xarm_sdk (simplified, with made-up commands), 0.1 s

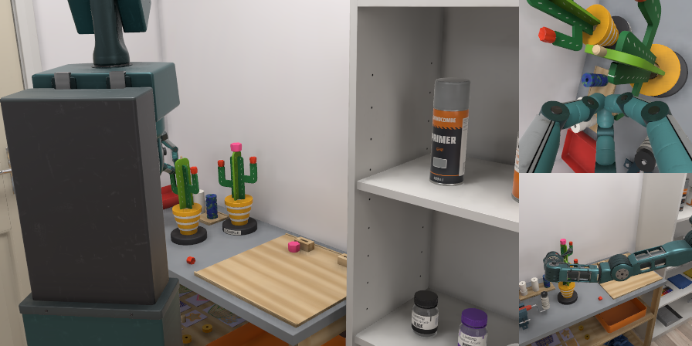R 707 108 211, 32 -56 -76, -42 64 -65, 0, tips 0 -8 153, 6 3 151, -6 4 153. Base. Camera -955 -390 724, 94 14 -30, 13 -99 -3
arm.set_servo_cartesian([707.1, 107.7, 211.4, -139.6, -1.7, -148.2])
arm.set_gripper_position(0)
arm.move_thumb(0.0, -8.1, 153.1)
arm.move_index(5.5, 3.2, 150.8)
arm.move_middle(-6.1, 3.5, 152.9)
base.move(0.0, 0.0, 0.0)

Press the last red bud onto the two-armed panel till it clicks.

arm.set_servo_cartesian([706.5, 107.0, 204.3, -139.7, -2.0, -148.2])
arm.set_gripper_position(1)
arm.move_thumb(0.0, -4.1, 151.1)
arm.move_index(4.5, 2.2, 149.8)
arm.move_middle(-1.9, 1.4, 150.1)
base.move(-0.3, 0.0, 0.0)
